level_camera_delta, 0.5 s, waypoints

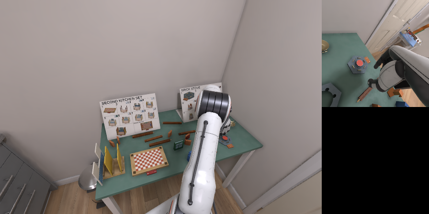R 407 689 618, 1 100 1, 71 0 -70, 27, tips 22 33 177, 21 101 178, 9 61 105, -14 57 93, -30 56 85. Base. Camera 797, 0 61 80, 100 0 0

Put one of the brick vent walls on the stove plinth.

R366505480499504501499t500500500i501499500m500501500r500500500l501500499
